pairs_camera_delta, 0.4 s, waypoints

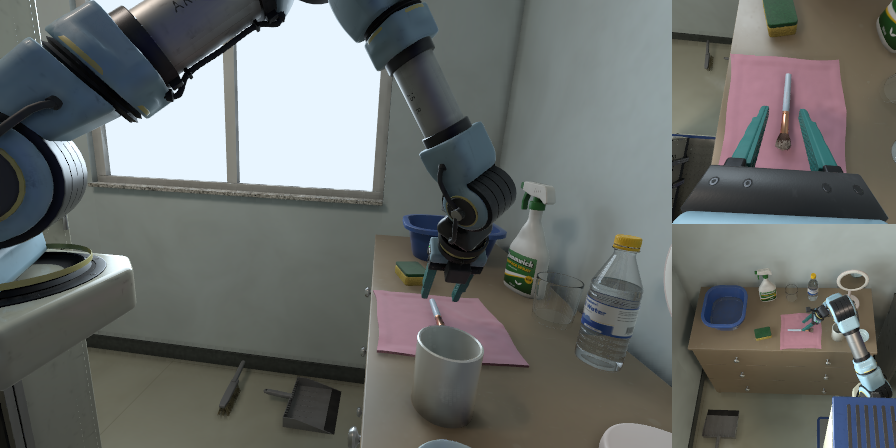R 195 129 600, 4 67 74, 99 8 -13, 44. Camera 328, 4 -97 -23

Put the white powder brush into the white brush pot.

position x=+1 y=+61 z=+4 rotation rx=-0.4 ry=+0.1 rz=-0.2
